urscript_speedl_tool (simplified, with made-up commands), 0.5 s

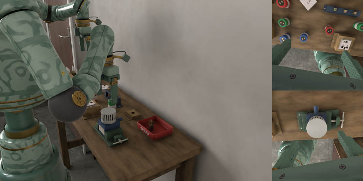R -108 341 765, 1 100 0, 66 -1 -75, 85. L -249 255 1114, 1 100 0, 46 0 -89, 110. Camera 510, 0 39 92, 100 0 0

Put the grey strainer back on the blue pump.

right: speedl(in_tool([-0.058, 0.003, -0.034, 0.00, -0.02, 0.00]), a=5)
right: rq_move(57)
left: speedl(in_tool([0.000, 0.000, 0.000, 0.00, 0.00, 0.00]), a=5)
left: rq_move(0)
